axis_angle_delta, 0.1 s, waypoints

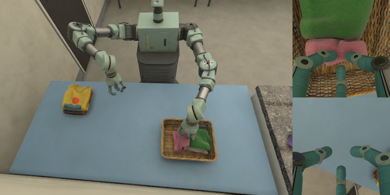R 476 -244 1009, 8 0 -100, 0 -100 0, 36, tips 0 -26 146, 23 13 146, -23 13 146. L 708 192 910, 16 -3 -99, 87 48 13, 19, tips 0 17 146, 15 -9 147, -16 -10 146. Base. Camera 986 37 1835, -49 -10 -87, -8 99 -7

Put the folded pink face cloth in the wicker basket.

right position: 0.0 0.0 0.0; rotation: 0.98 0.17 0.10 0.2; gripper: 3.6; thumb: 0.0 0.0 0.0; index: 0.0 0.0 0.0; middle: 0.0 0.0 0.0
left position: 0.2 -1.7 -0.4; rotation: 0.91 -0.08 0.42 4.2; gripper: 0.9; thumb: 0.0 -0.5 0.0; index: -0.5 0.3 0.0; middle: 0.5 0.4 0.0
base: 0.1 0.1 0.0
